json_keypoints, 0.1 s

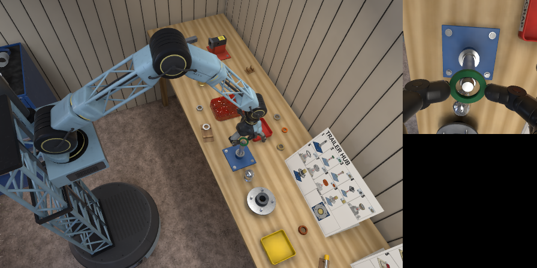R 797 -180 1017, -1 0 -100, 100 -7 -1, 41, tips 0 -36 158, 30 95 176, 0 28 160, -30 95 176. Base. Camera 250 -709 2212, 26 46 -85, 89 -45 3
{"arm": {"points": [797.5, -180.5, 1137.3, 766.2, -178.1, 1017.6, 826.9, -182.4, 1017.1], "thumb": [0.0, -35.9, 158.1], "index": [30.3, 95.2, 175.8], "middle": [0.0, 28.3, 160.0], "ring": [-30.3, 95.4, 175.8]}, "base": [0.0, 0.0, 0.000]}

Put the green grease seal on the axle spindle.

{"arm": {"points": [797.4, -180.5, 1122.2, 773.7, -178.6, 1002.3, 819.7, -181.8, 1002.0], "thumb": [0.0, -31.0, 156.1], "index": [30.3, 95.9, 175.1], "middle": [0.0, 21.5, 156.9], "ring": [-30.3, 95.3, 175.8]}}
